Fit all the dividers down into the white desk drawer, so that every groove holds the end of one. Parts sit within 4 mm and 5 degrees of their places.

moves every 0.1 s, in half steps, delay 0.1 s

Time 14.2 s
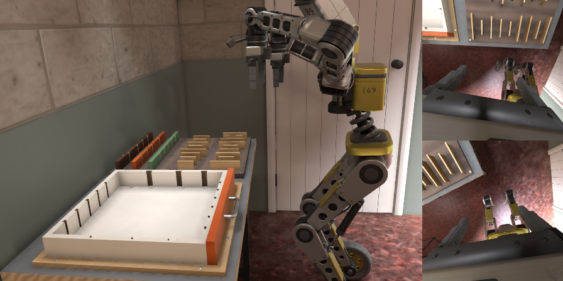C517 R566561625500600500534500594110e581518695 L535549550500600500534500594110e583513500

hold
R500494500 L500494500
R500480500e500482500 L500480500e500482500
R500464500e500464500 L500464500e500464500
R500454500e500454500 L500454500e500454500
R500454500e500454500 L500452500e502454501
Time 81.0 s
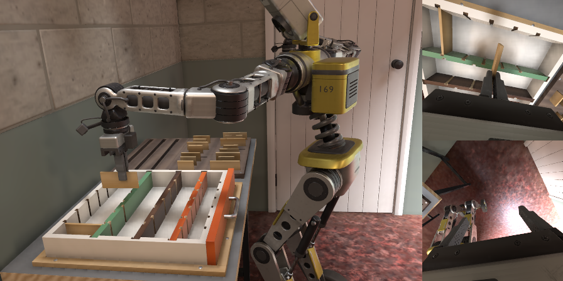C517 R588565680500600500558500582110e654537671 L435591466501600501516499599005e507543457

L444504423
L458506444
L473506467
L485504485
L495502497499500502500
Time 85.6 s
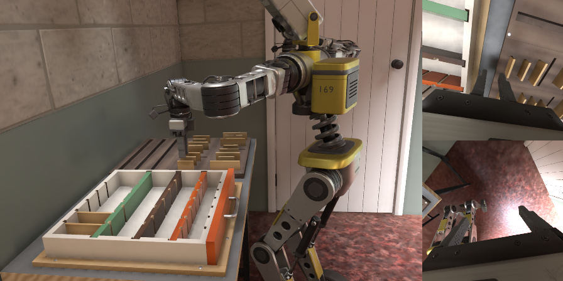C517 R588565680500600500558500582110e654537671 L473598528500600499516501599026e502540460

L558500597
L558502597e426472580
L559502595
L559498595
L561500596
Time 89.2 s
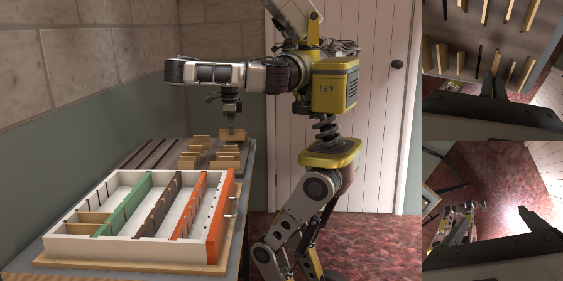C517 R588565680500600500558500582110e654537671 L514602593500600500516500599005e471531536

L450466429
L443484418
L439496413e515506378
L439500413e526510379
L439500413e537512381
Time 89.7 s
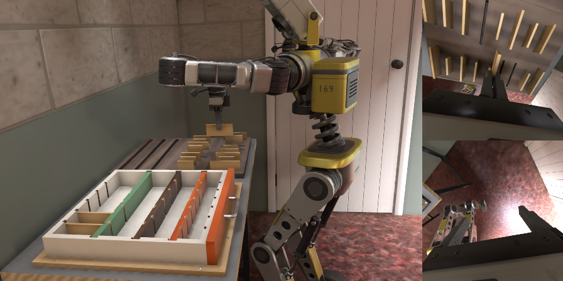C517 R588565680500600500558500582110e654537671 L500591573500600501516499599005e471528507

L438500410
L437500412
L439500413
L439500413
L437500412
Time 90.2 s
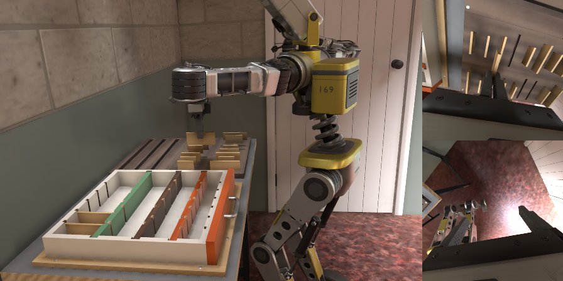C517 R588565680500600500558500582110e654537671 L483591550501600501516499599005e484534477

L437502412
L439502413
L439500413
L439498413
L439500413
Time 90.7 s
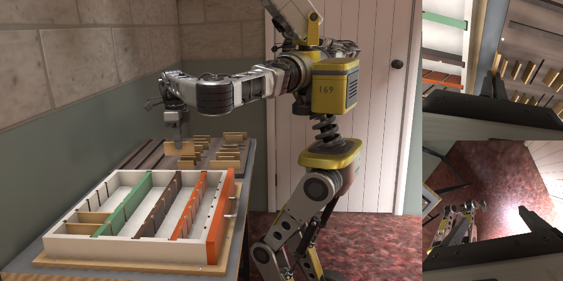C517 R588565680500600500558500582110e654537671 L466591526501600500516499599005e500540462

L439500413
L439500413e519508490
L439500413e512510495
L437500412
L437500412
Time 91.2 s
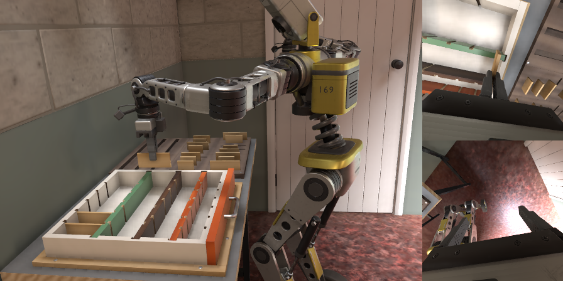C517 R588565680500600500558500582110e654537671 L449591501501600501516499599005e506542458

L438500415
L438500415
L438500415
L440502419
L444504428
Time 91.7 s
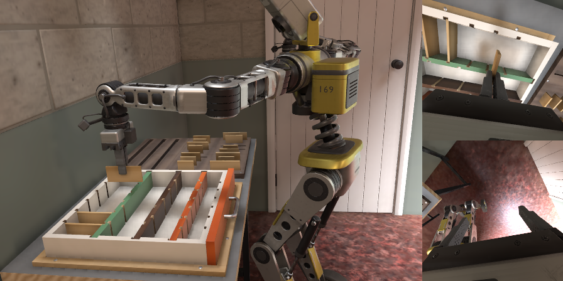C517 R588565680500600500558500582110e654537671 L434591480501600501516499599005e502540461

L459506447
L475508468
L486506488
L497502498499500502500
L499500502
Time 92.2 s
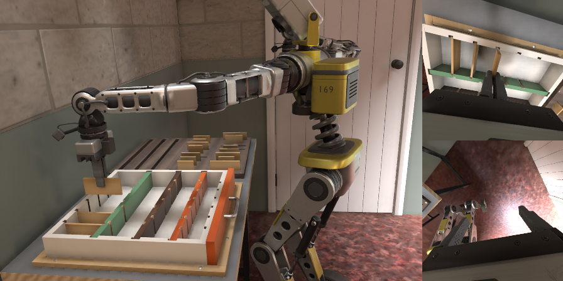C517 R588565680500600500558500582110e654537671 L423593464500600500516500599005e495538466

hold
L499502502
L499512502
L499522502
L500524500501500498500
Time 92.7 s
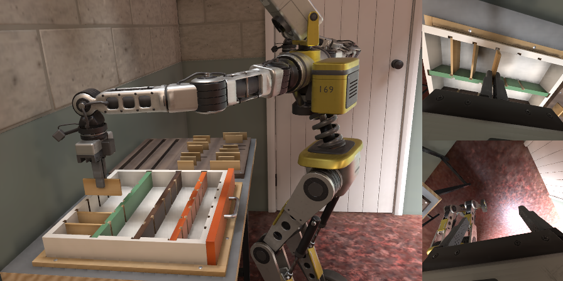C517 R588565680500600500558500582110e654537671 L423594465500600500516500599005e495539466

L500524500
L500532500
L500542500
L500546500
L500542500
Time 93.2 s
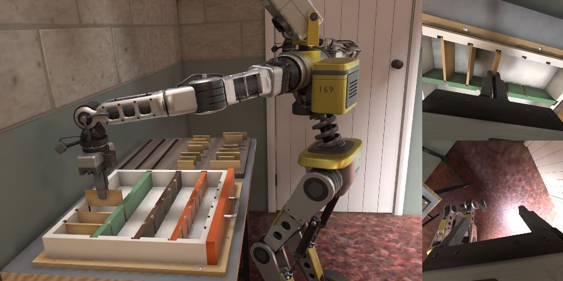C517 R588565680500600500558500582110e654537671 L423603465501600500516500599005e494539467

L500532500
L500522500
hold
hold
hold
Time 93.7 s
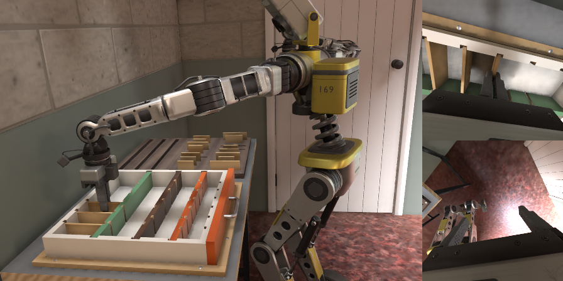C517 R588565680500600500558500582110e654537671 L423610465501600500516500599005e493540468

L500502500500500500521
hold
hold
hold
L500496500
L500488500
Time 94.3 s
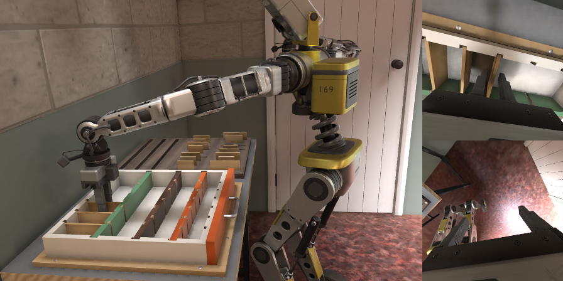C517 R588565680500600500558500582110e654537671 L423610465501600500516500599026e493540468

L500476500
L500464500
L511456509498500499500
L529454525499500497500
L551464544498500495500
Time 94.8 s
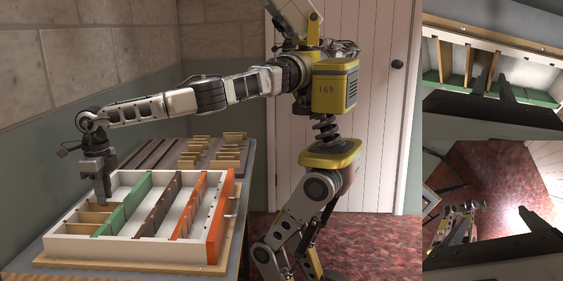C517 R588565680500600500558500582110e654537671 L424603466501600500516500599026e495539466

L567480560499500493500
Re500498500 L578492569499500493500e544516470
L582500571499500493500
L581502573499500493500
L583500574500500491500
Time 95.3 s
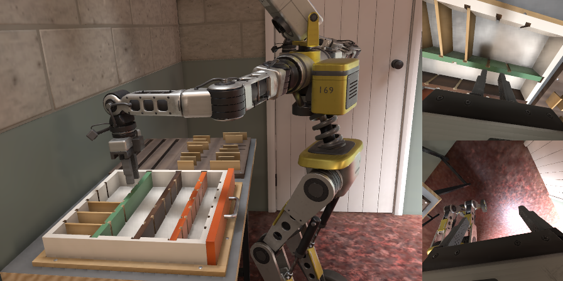C517 R588565680500600500558500582110e654537671 L441598481505600499516501599026e506542458

L583500574500500491500
L583502574501500494500e517508494
L583502574501500494500e511512497
L583502574500500491500
L583502574500500491500
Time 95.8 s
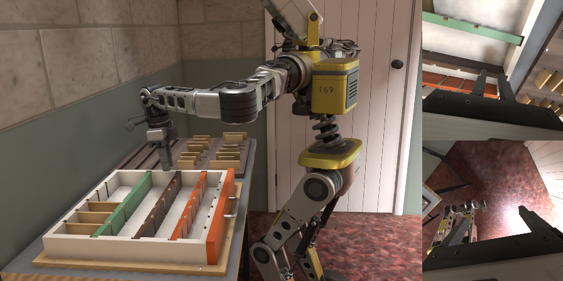C517 R588565680500600500558500582110e654537671 L464597501510599498516501599026e512543455

L583502574500500491500
L581502573499500493500
L581504573499500493500
L579510572500500491500
L573522566500500491500
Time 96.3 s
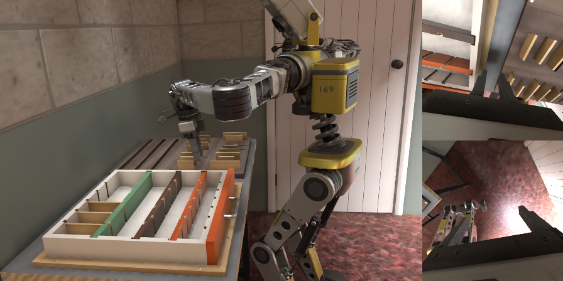C517 R588565680500600500558500582110e654536671 L486598520516599496517501599026e507542457

L559526551499500493500
L541522534501500494500
L522514519501500494500
L508506507
L502502501
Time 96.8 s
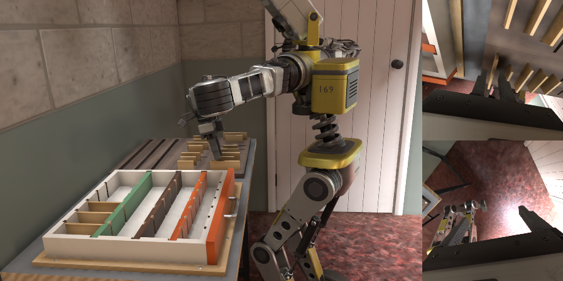C517 R588565680500600500558500582110e654536671 L499603532522598496517500599026e497540464

hold
hold
L500514500
L500528500
L500532500
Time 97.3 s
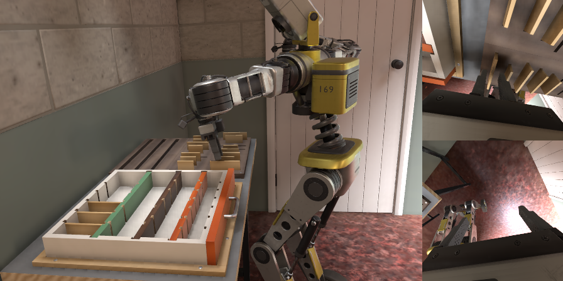C517 R588565680500600500558500582110e654536671 L500604532523597496517500599026e497540464

L500530500
L497522501
L498512499
L500504500
hold
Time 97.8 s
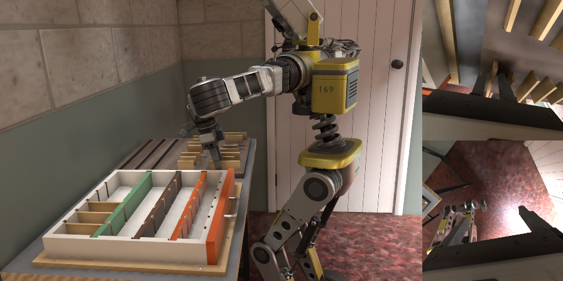C517 R588565680500600500558500582110e654536671 L500611532523597496517500599026e496540465

hold
L500500500500500500474
hold
hold
hold
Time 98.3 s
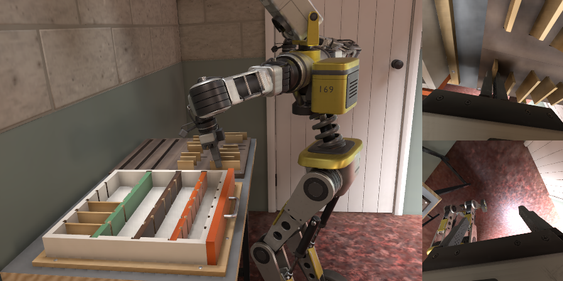C517 R588565680500600500558500582110e654536671 L500611532523597496517500599005e496540465

L500496500
L500486500
L500470500
L500454500
L493442496
L480434487
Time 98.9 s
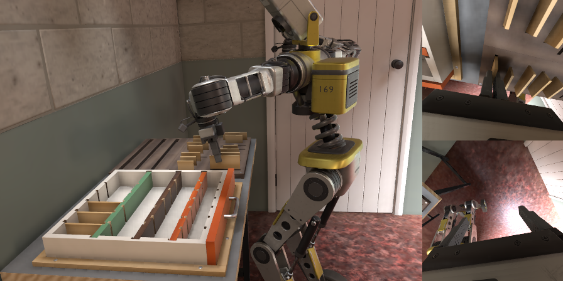C517 R588565680500600500558500582110e654536671 L500607532523597496517500599005e497540464

L462440474
L444454462
L427472450e524510486
L418490445e519510490
L416500442e509506496
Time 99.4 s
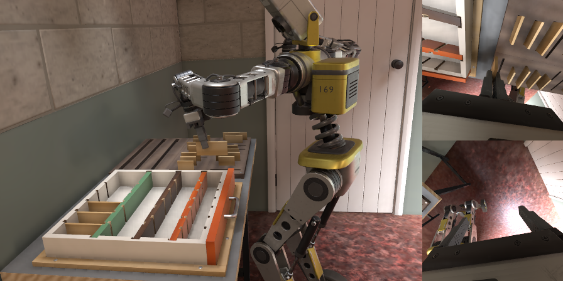C517 R588565680500600500558500582110e654537671 L490592526523597497517500599005e503540460

L412502440e503500499
L412502440e495500504
L413502442
L413502442
L411502441
